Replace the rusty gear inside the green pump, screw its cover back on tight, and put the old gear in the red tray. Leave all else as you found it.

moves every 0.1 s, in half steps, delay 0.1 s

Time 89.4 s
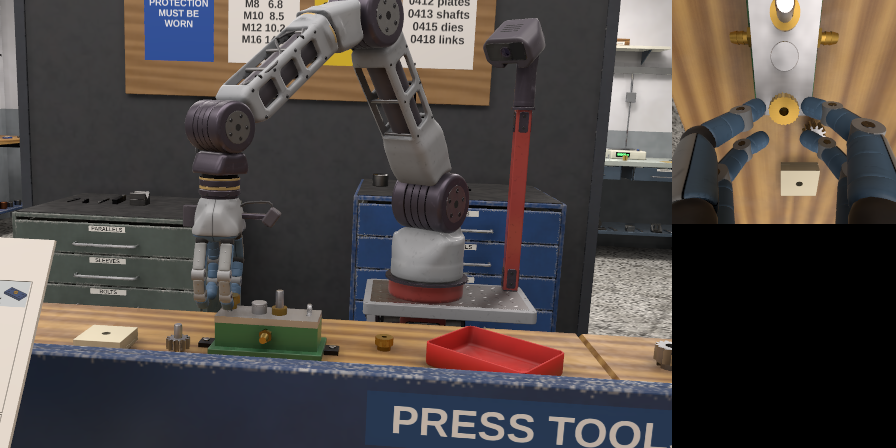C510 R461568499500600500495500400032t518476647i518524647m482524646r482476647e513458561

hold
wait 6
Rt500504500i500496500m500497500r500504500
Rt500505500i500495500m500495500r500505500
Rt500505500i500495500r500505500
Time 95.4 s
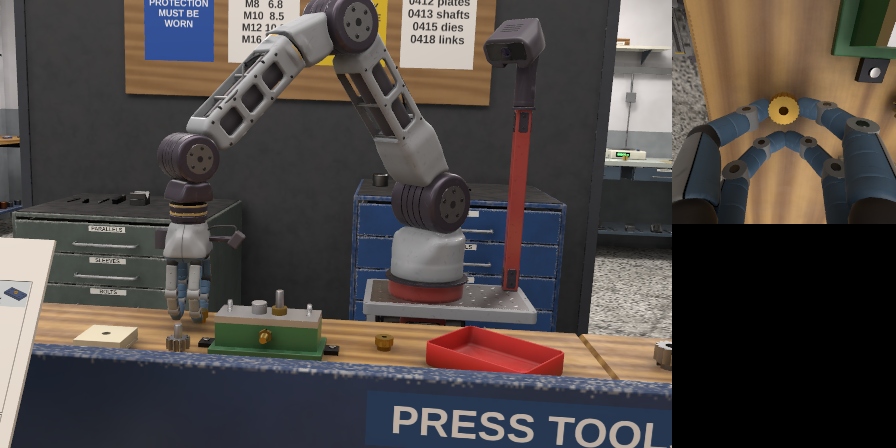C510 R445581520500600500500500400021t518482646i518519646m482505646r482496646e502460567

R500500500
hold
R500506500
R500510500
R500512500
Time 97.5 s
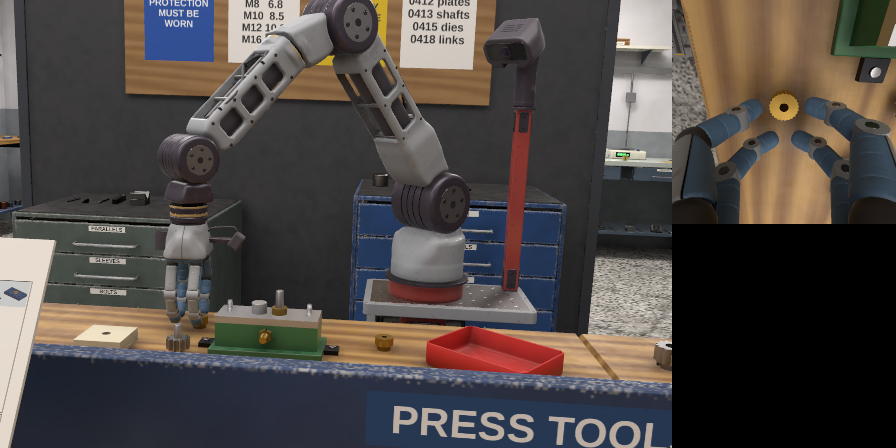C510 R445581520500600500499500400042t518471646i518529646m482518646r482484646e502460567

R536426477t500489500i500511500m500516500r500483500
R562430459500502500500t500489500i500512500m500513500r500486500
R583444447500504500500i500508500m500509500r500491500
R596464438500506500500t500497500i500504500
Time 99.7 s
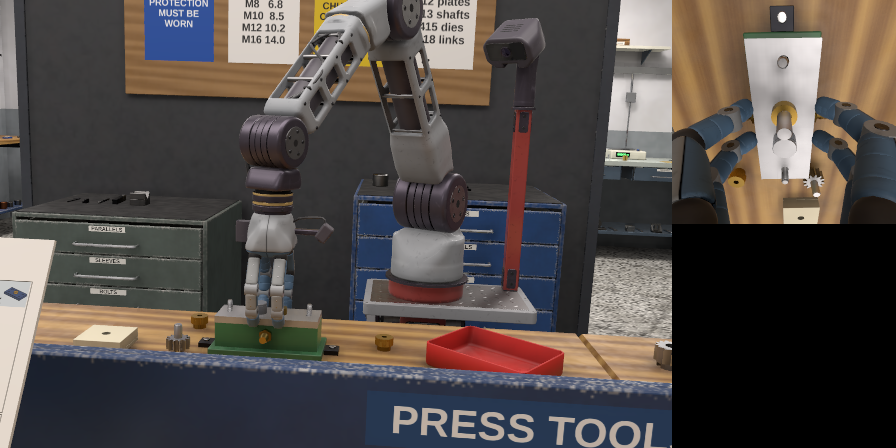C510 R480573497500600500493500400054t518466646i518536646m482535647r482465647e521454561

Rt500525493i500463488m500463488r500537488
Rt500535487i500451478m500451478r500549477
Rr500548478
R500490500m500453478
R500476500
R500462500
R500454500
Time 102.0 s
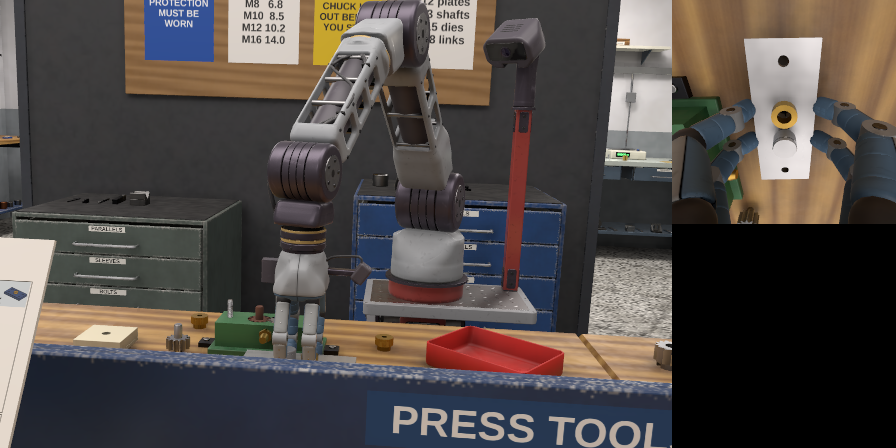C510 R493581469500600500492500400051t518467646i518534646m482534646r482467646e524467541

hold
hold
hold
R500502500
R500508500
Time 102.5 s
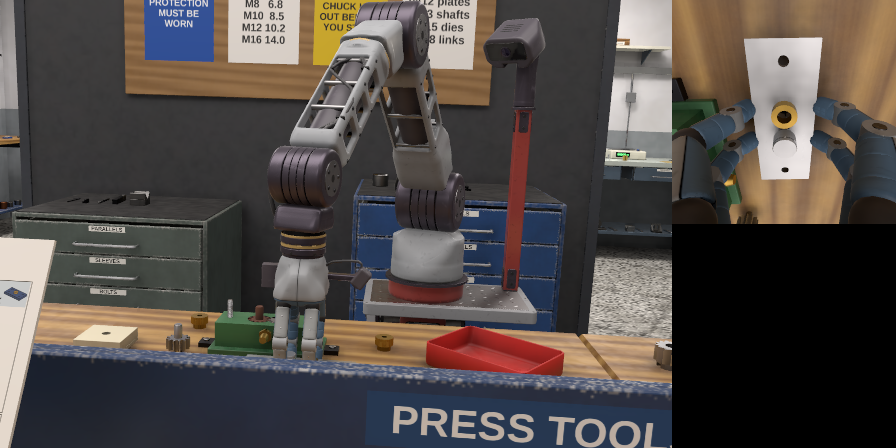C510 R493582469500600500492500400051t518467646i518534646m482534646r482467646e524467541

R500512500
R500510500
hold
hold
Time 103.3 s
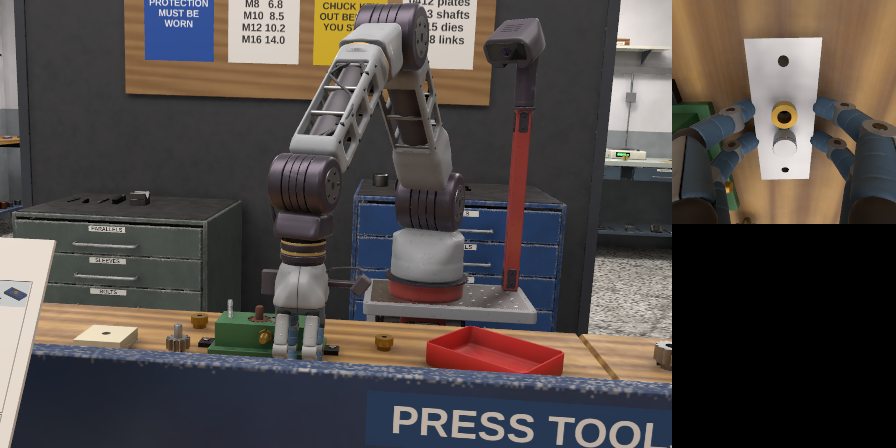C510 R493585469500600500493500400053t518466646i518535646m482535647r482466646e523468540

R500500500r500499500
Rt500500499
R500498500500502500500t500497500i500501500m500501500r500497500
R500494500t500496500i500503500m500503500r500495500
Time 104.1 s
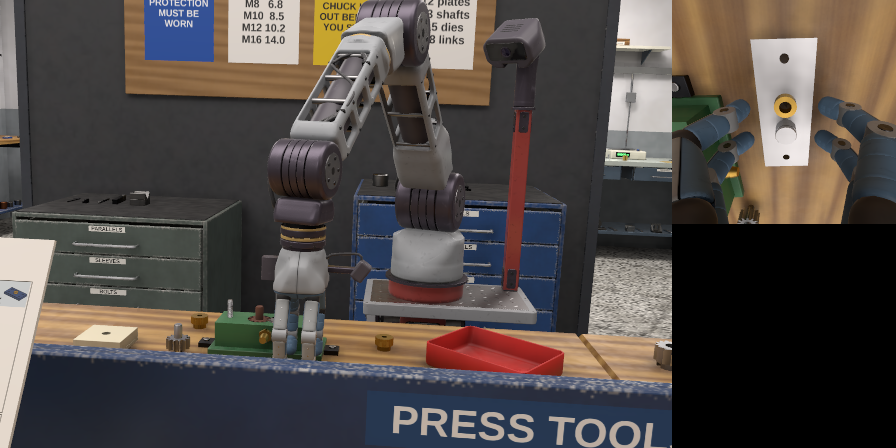C510 R492578469500600500492500400063t518461646i518540647m482539647r482461647e524466542

R468420543
R455430562t500499501
R445446578
R441466585500498500500
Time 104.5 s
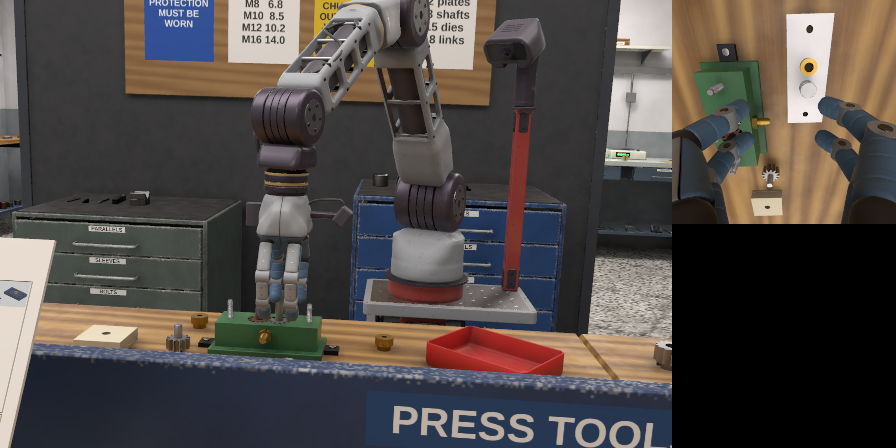C510 R485562480500600500492500400064t518460647i518540647m482540647r482461647e524458553

R443490582
R450510570
R466524547502500500500
R482528525
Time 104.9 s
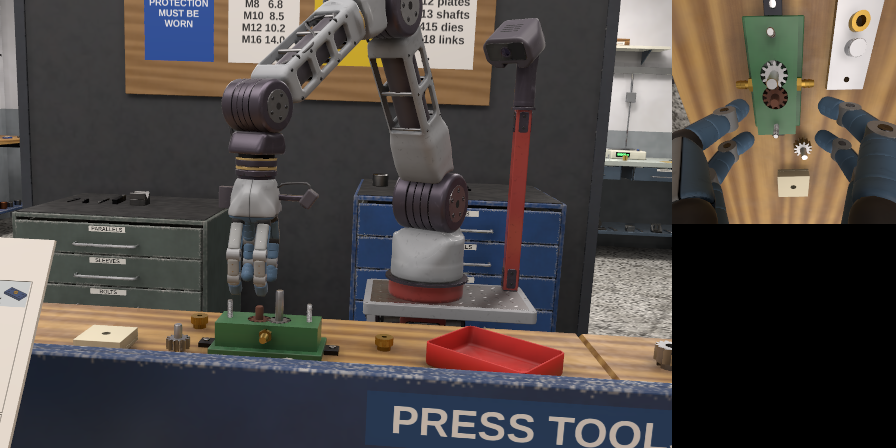C510 R474560495500600499493499400064t518460647i518540647m482540647r482461647e521453564

R493520507
hold
hold
R502514498t500502500i500498500m500498500r500502500
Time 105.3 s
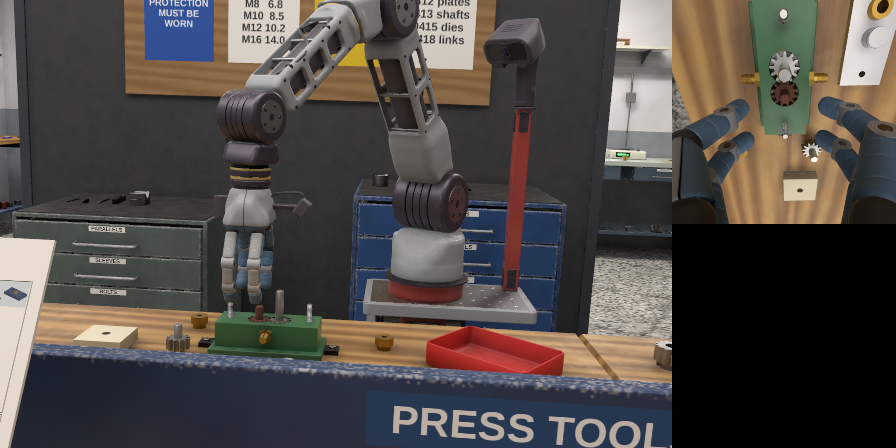C510 R472564498500600500493500400064t518460647i518540647m482540647r482461647e520453564

R502526496t500505500i500495500m500495500r500505500
R500532496t500508500i500492500m500491500r500509500
R500528500t500510500i500490500m500489500r500510500
R500524500t500511500i500489500m500489500r500511500
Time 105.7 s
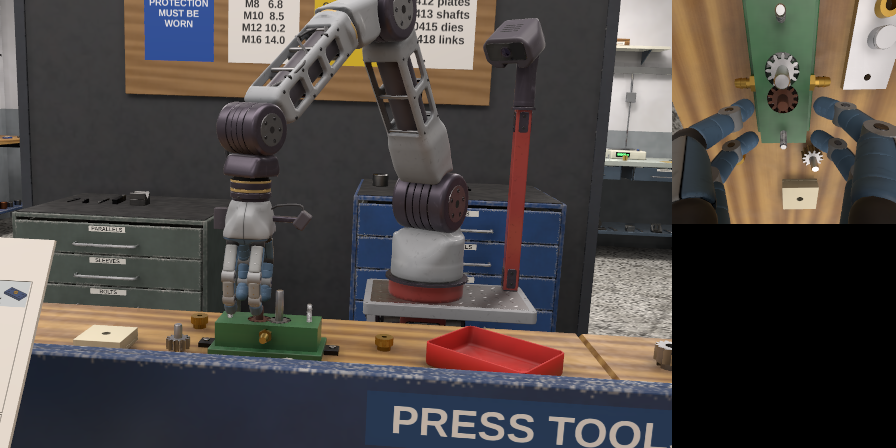C510 R472569498500600500493500400052t518466647i518534647m482533647r482467647e518455562

R500518500t500502500i500496500m500497500r500503500
Rt500510497i500486496m500486496r500514496
R500502500t500503500i500499500m500498500r500502500
Rt500504501i500497501m500497501r500503501
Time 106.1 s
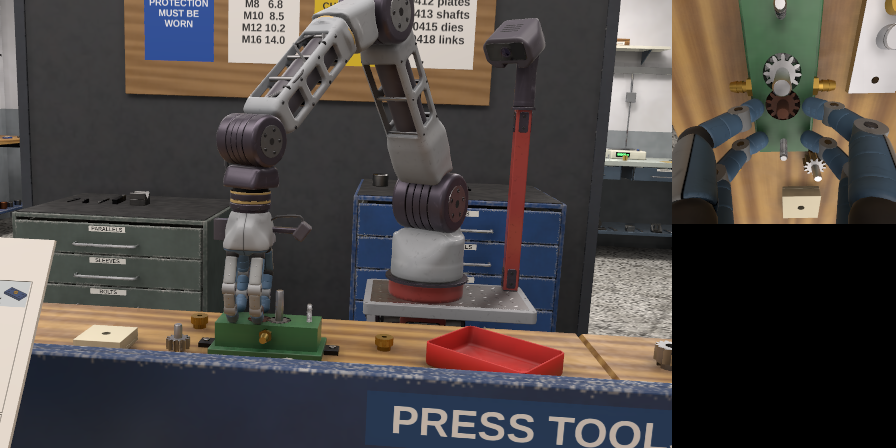C510 R472573498500600500493500400029t518477646i518522645m482521645r482479645e517456560

Rt500507498i500489497m500489497r500511497
Rt500501500i500500501m500499500r500500501
Rt500502500i500500501m500499501r500500501
Rt500502501i500499502m500499502r500501502
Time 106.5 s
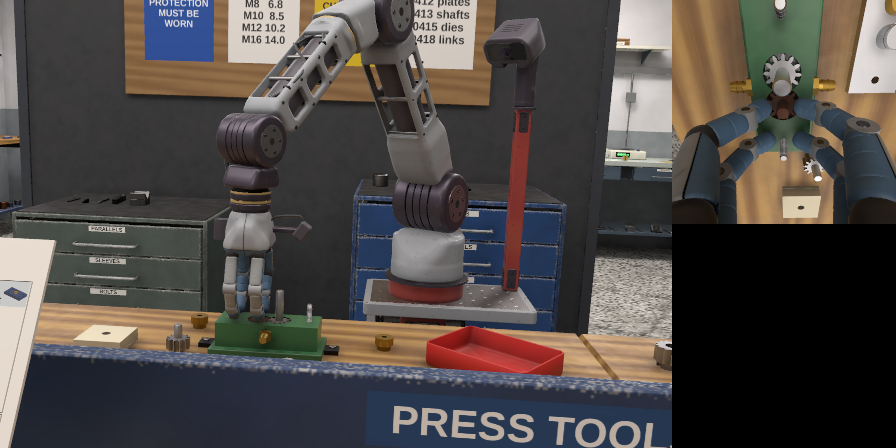C510 R472573498500600500493500400022t518481646i518519646m482517645r482482646e517456560

hold
Rt500504500i500495500m500495500r500505500
Rt500504500i500495500m500495500r500505500
Rt500504500i500495500m500495500r500505500
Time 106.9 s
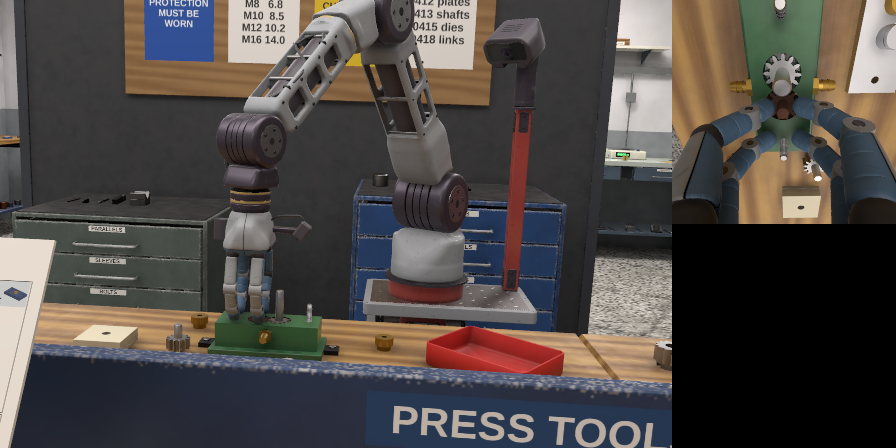C510 R472573498500600500493500400017t518484646i518516647m482515647r482484647e517456560

Rt500504500i500495500m500495500r500505500
Rt500499500i500495500m500495500r500506500
Ri500499500m500495500r500506500
Rm500495500r500506500
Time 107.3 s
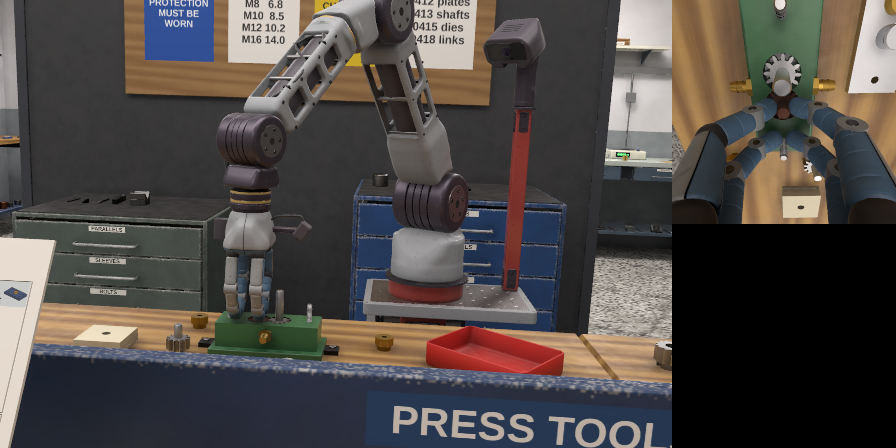C510 R472573498500600500493500400010t518486647i518512647m482509647r482491647e517456561

Rt500510496i500487494m500489494r500511494
Rt500517493i500477488m500480488r500519488
Rt500514494i500479489m500482489r500517489
R500496500t500515493i500477488m500481489r500520488
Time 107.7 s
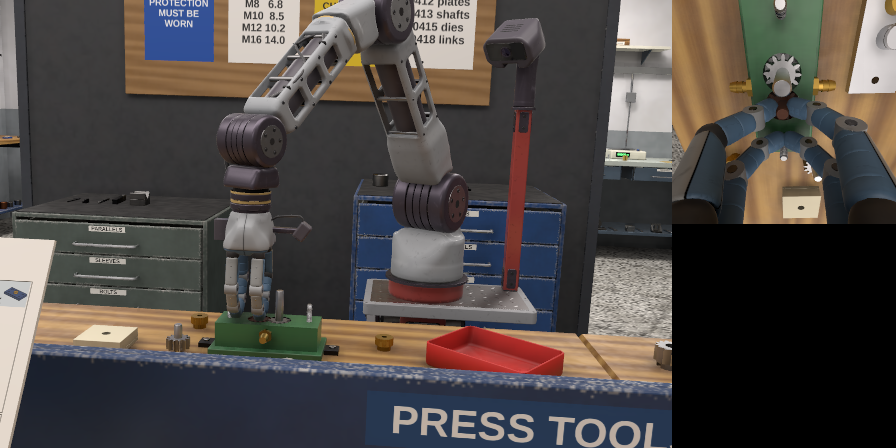C510 R472573498500600500493500400006t518488646i518510646m482505645r482494646e517456560

R500482500t500515493m500481489
R500464500t500516493i500476488m500480489
R500454500i500476487m500480488r500521488
R500446500t500518492i500474486m500478487r500523487
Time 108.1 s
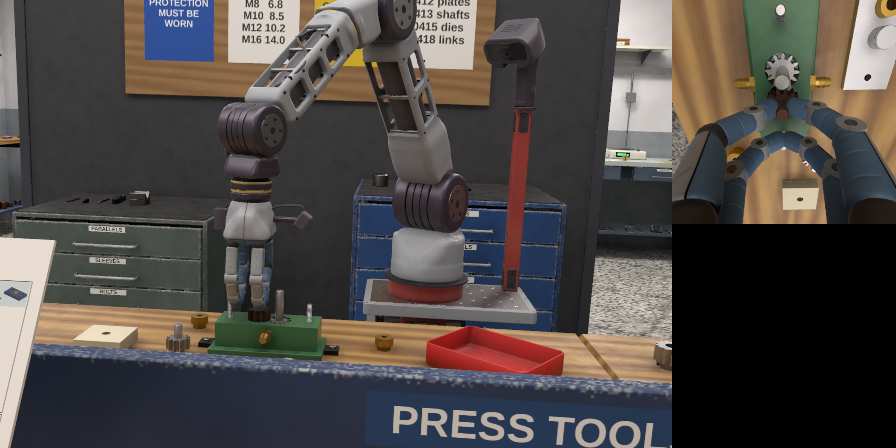C510 R472568498500600500493500400006t518488646i518510646m482505645r482494645e518455562

R506430499t500520490i500471483m500475484r500526484
R514416497t501521489i500469482m500473483r500528483
R530408497
R545406494t500521489
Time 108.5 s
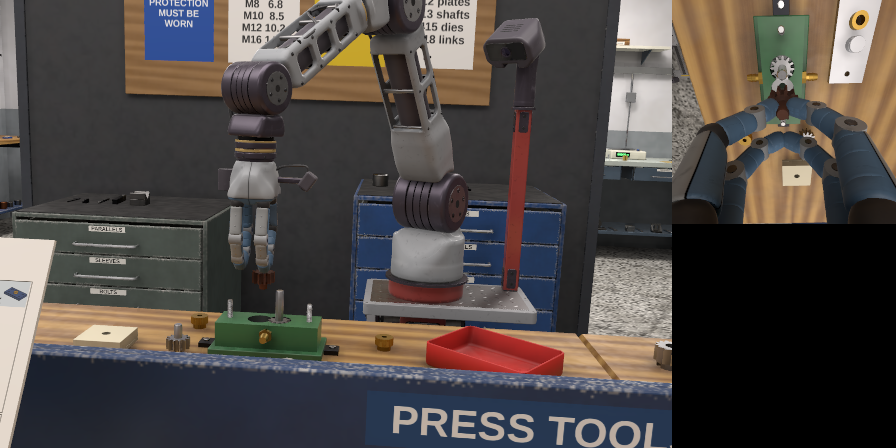C510 R474552497500600500493500400005t518489646i518510646m482504645r482495645e523451567

R561414491
R573426488
R586440485
R592450484
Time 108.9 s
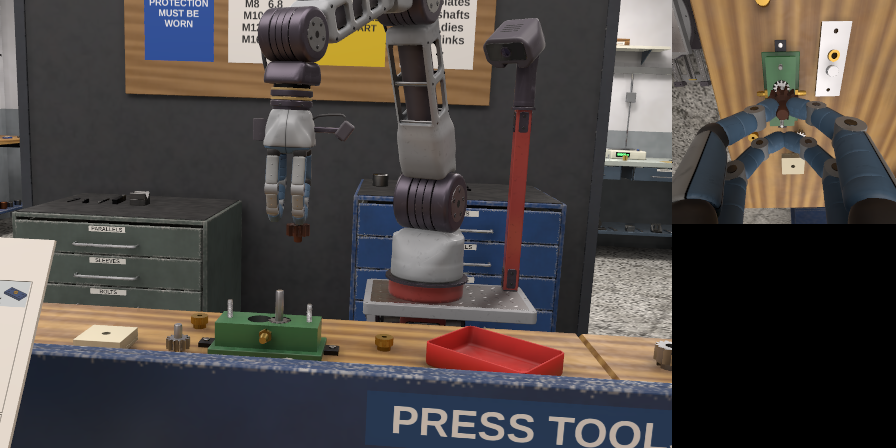C510 R486536495499600500493500400005t518489646i518510646m482504645r482495645e532446574

R598464484
R602476484
R604488483
R604498483
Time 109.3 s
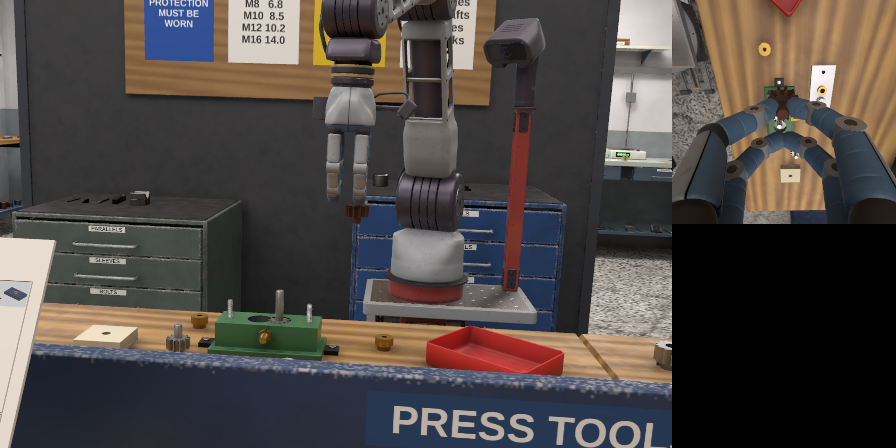C510 R510527492499600500493500400005t518489646i518510646m482504645r482495645e541443578

R604510483
R602522482
R598536482
R594546484
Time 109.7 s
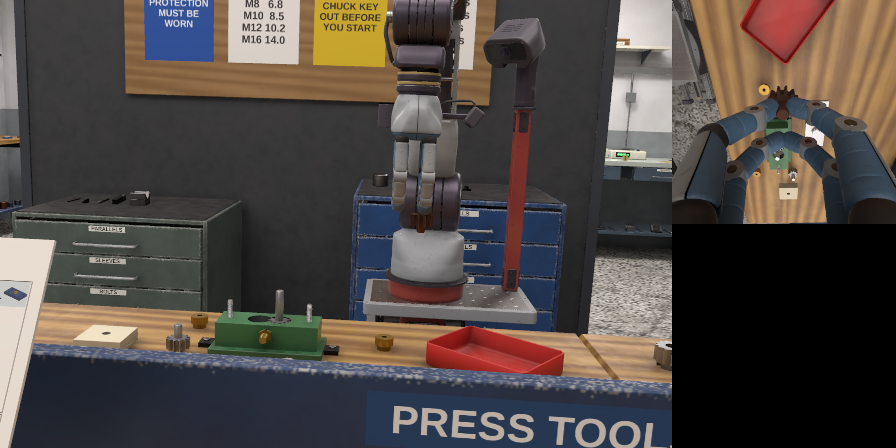C510 R532530488499600500493500400005t518489646i518510646m482504645r482495645e547442578

R585558487
R577570488
R563582489
R549590490
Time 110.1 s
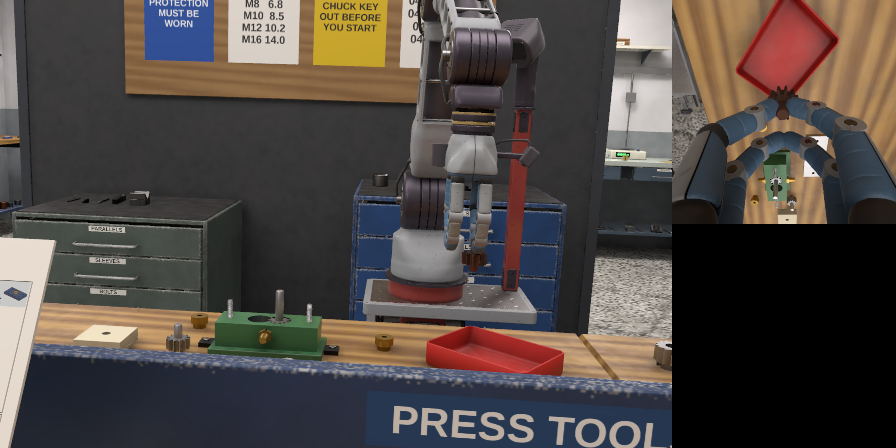C510 R550544485499600500493500400005t518489646i518510646m482504645r482495645e551444573

R533590495
R520582498
R508558499498500498500
R502536500
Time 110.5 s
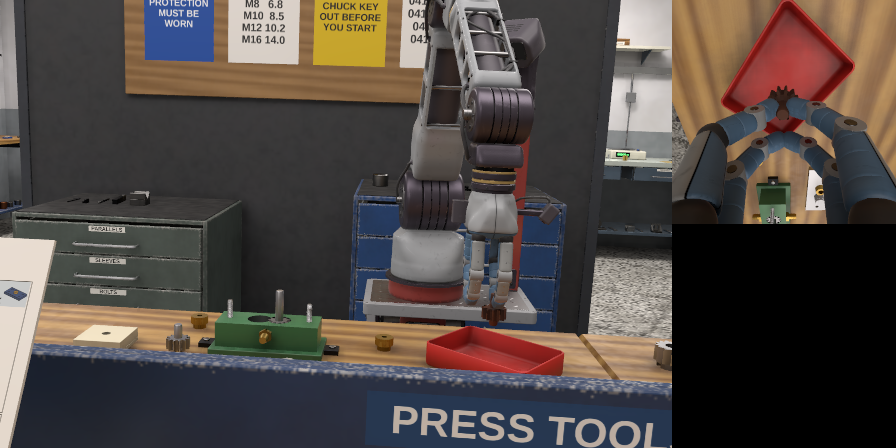C510 R556561484499600500493500400005t518489646i518510646m482504645r482495645e554448564

R500514500
hold
hold
R500514500
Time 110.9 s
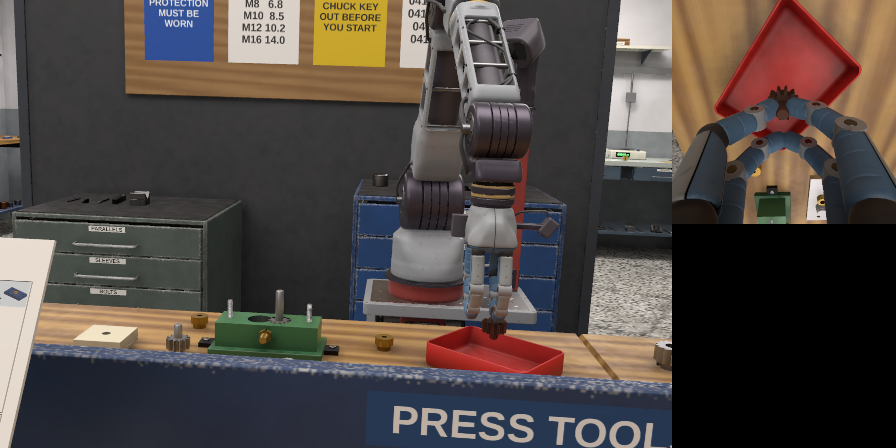C510 R557566484500600500493500400005t518489646i518510646m482504645r482495645e554449561

R500530500
R500538500
R500538500
R500530500
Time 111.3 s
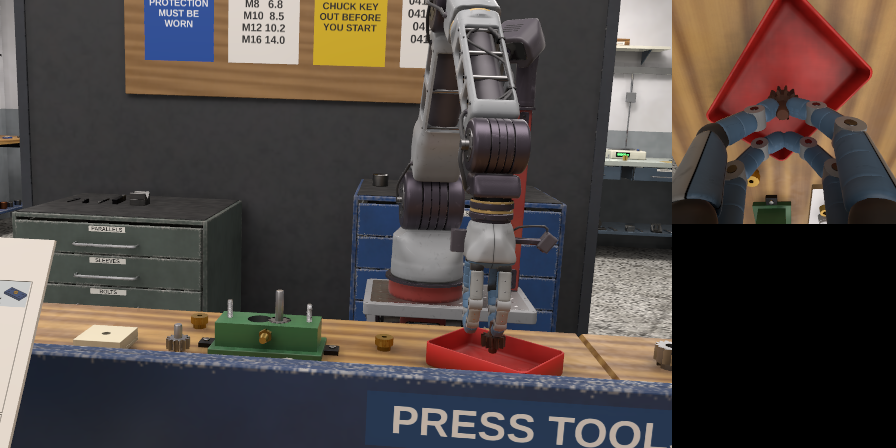C510 R556572484500600500493500400005t518489646i518510646m482504645r482495645e554450558

R500518500
R500512500
R500512500
hold
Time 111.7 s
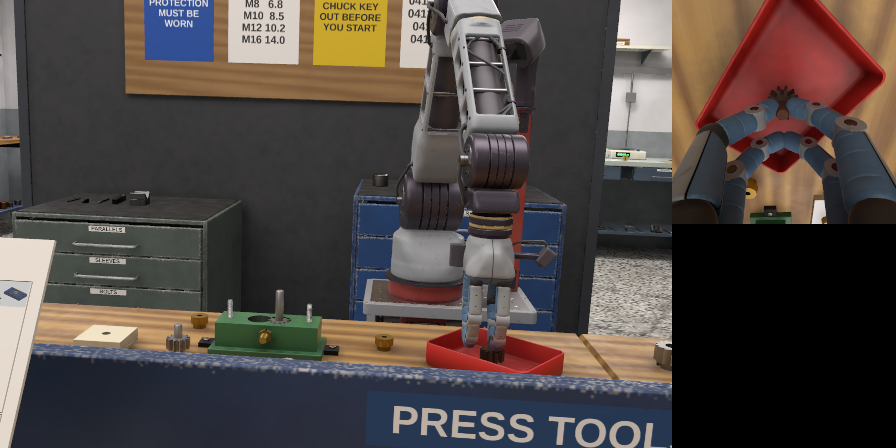C510 R556577484500600500493500400005t518489646i518510646m482504645r482495645e554452555

hold
R500500500
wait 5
R500500500m500474483r500527483
Rm500475483r500526483
Rt500520489i500471484m500476484r500524484
R500502500t500510496i500485494m500490494r500511494
R500504500500502500500t500499500i500499500m500503500r500497500
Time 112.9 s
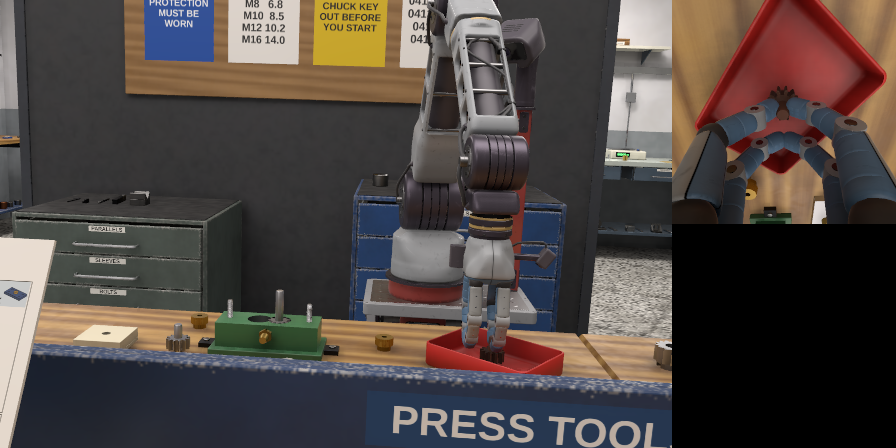C510 R557577484500600500493500400005t518489646i518510646m482504645r482495645e554452555

Ri500500499m500504500r500496500
Ri500500499m500504500r500496500
Rt500500499i500501500
R500500500t500499500i500501500
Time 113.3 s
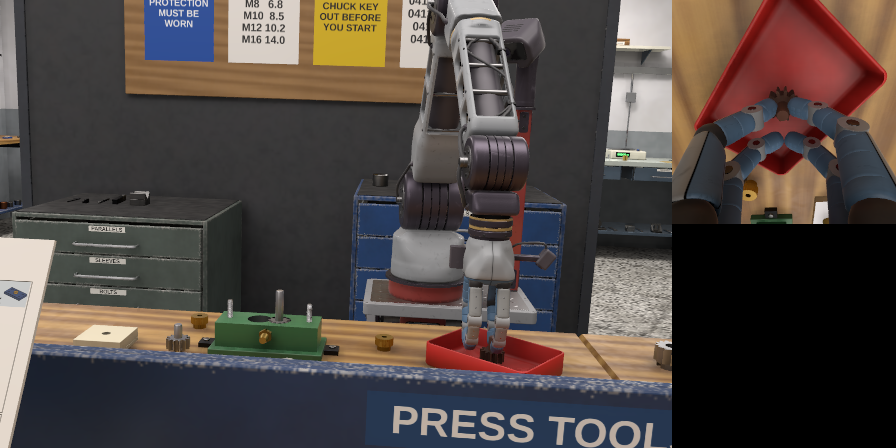C510 R557577484500600500492500400009t518487646i518512646m482508644r482491645e554452555

R500498500t500495500i500506500m500505501r500495501
Rt500489500i500511500m500511501r500489501
R500486500t500492500i500509500m500511501r500489501
R500468500t500497500i500504500m500508501
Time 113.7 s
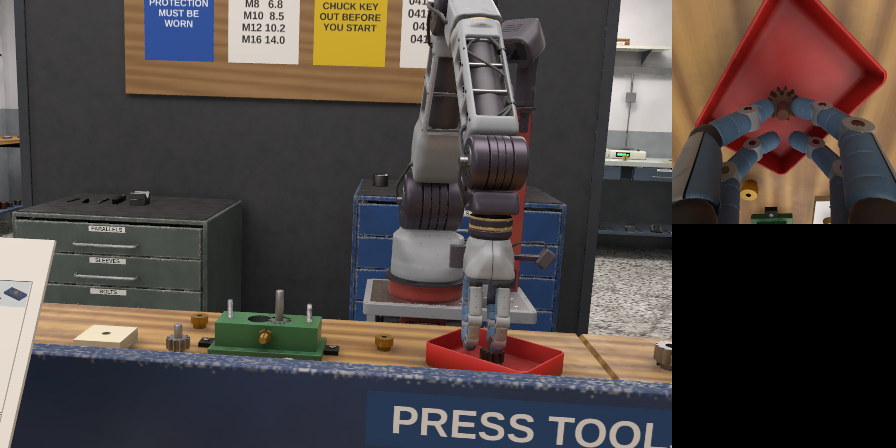C510 R557577484500600500492500400020t518481646i518517646m482514645r482485646e554452555

R484454503500510500500t500501501
R462448503500526500500
R431448504500546500500
R407458506500564500500m500500501r500501500
